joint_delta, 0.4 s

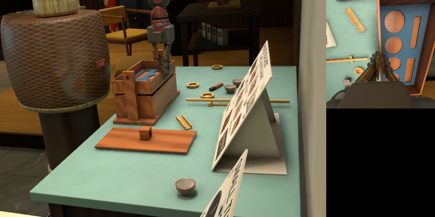R joints -15 15 57 98 -3 11 101, 413 99 925, -2 -2 -100, -99 -12 2, 6. Torso joints 427. Base. Camera 1029 -1159 1313, -42 84 -35, 90 42 -9

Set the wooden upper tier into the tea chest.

R501508508482509509490495 B500500500
